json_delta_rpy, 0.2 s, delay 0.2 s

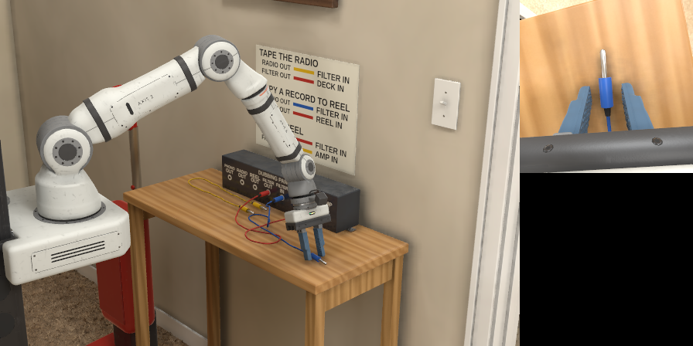R 615 -231 16, -2 -34 -94, -100 5 0, 32. Camera -571 -1616 879, 56 76 -33, 81 -59 0

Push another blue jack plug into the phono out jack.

{"arm": {"grip": 0.00}}
